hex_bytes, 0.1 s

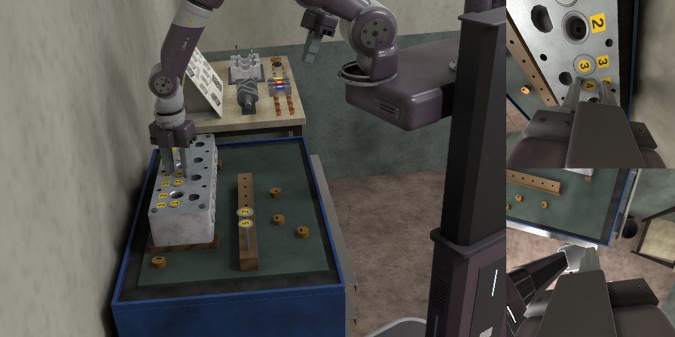R 111 463 1430, -36 92 -18, -45 0 89, 0. L -223 611 1124, 0 100 -1, -94 0 35, 36. Base. Camera 736, -4 48 87, 100 8 0

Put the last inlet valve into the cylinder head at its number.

800800800800800800FFE8177D27CA8008008009D0800800800
